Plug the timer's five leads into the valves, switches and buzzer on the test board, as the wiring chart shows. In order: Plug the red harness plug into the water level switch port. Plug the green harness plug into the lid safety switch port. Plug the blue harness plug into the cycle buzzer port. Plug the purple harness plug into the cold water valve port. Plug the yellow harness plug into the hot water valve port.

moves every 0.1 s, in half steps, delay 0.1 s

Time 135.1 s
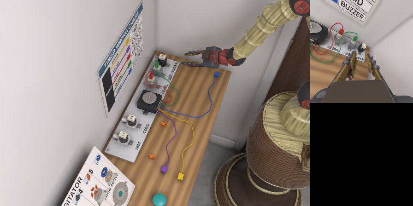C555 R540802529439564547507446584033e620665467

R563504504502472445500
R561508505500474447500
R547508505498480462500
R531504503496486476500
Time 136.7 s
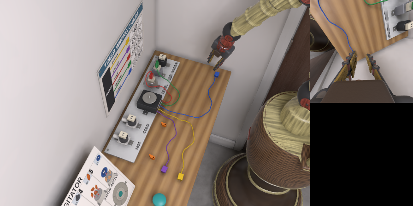C555 R572815532494597523421481558033e619663474

R533554501500464464500
R524550500502470471500
R516544498502482484500
R510534497501494494500
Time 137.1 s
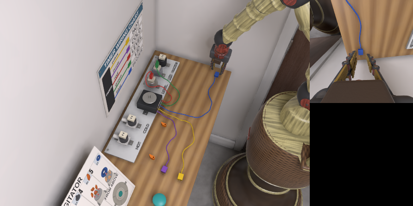C555 R577827532510597524408500539033e610670480

R506520497
R504508497500502500500
hold
hold
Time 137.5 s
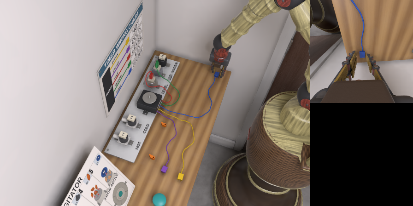C555 R578830532510597523408500540033e609672482

hold
R502510500
R502522500
R502528500
R500524500
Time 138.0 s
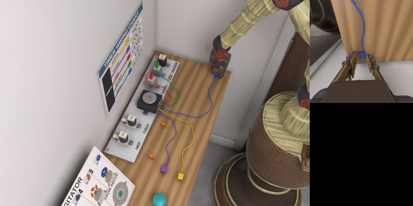C555 R578833532511597523408500540033e607674484

R502520498
R504512497
R502504500502500502500
hold
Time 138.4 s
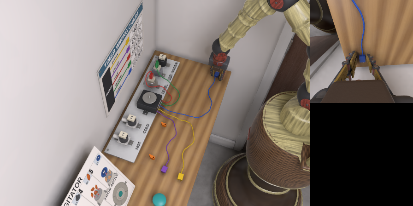C555 R578837532510597523408500540033e606676485

R500504500500500500467
hold
hold
hold
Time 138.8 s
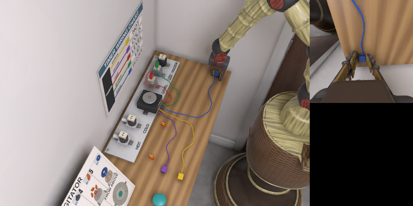C555 R578837532511597523408501540033e605676485

hold
hold
hold
hold
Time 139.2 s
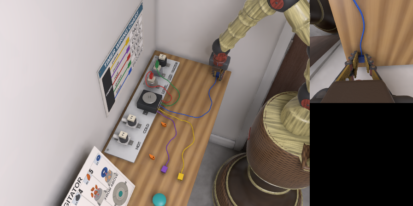C555 R578837532512597523408502540021e605677485

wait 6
Re534526469
hold
hold
Re541532461
R496498501503500504500
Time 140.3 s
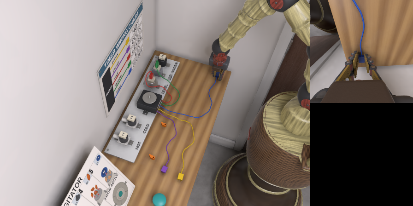C555 R578837532512597523408502540021e605677485

R492478499
R487452496503500506500
R476422491502510516500
R468406487503524530500
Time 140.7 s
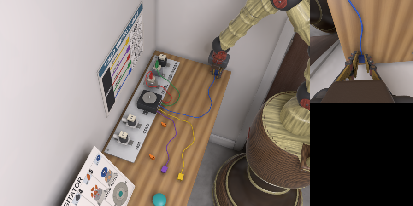C555 R576831532508597524409498540021e607674482

R458402488500534540500
R450408493497538545500
R445414498497538547500
R440420503499538549500
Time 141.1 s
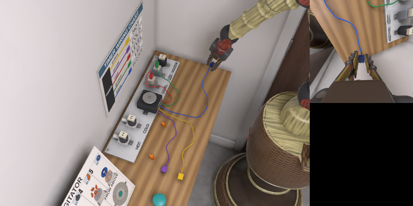C555 R565810530483595526429470564021e623660470

R436426506504538550500
R436432508508536549500
R439442511509534547500
R441452513509532547500
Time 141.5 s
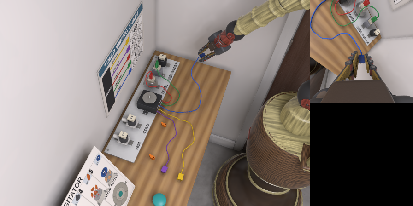C555 R552796532460584536462448577021e629657463

R451466512508526541500
R465476509505518532500
R473482508502514526500
R475484510502514526500
